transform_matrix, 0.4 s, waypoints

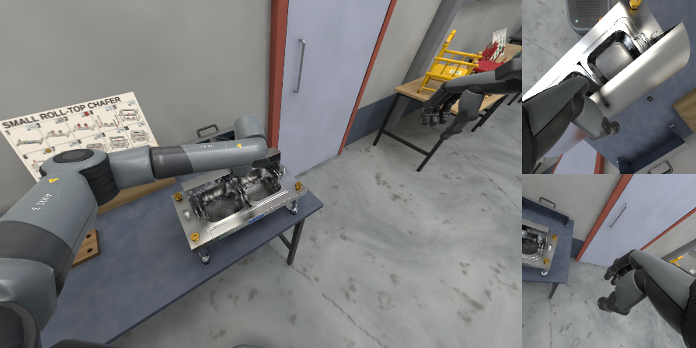R 560 -330 530, 1 1 -100, 98 17 1, 36, tips 17 20 123, 26 73 124, 6 73 124, -15 73 121. L 651 180 282, 66 54 -52, 43 29 85, 30, tips 17 -23 123, 26 -70 125, 6 -70 125, -15 -70 121. Base. Camera 131 9 776, 70 8 -71, 12 -99 0
right matrix: -0.173 0.985 0.007 0.560 0.985 0.173 0.009 -0.330 0.008 0.008 -1.000 0.530; gripper: 0.036; thumb: 0.017 0.020 0.123; index: 0.026 0.073 0.124; middle: 0.006 0.073 0.124; ring: -0.015 0.073 0.121
left matrix: -0.609 0.435 0.663 0.651 0.792 0.287 0.539 0.180 0.044 0.854 -0.519 0.282; gripper: 0.030; thumb: 0.017 -0.023 0.123; index: 0.026 -0.070 0.125; middle: 0.006 -0.070 0.125; ring: -0.015 -0.070 0.121
base: 0.000 0.000 0.000

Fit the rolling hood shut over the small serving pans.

right thumb: 0.016 0.020 0.123; ring: -0.015 0.072 0.121
left thumb: 0.017 -0.024 0.124; index: 0.025 -0.070 0.125
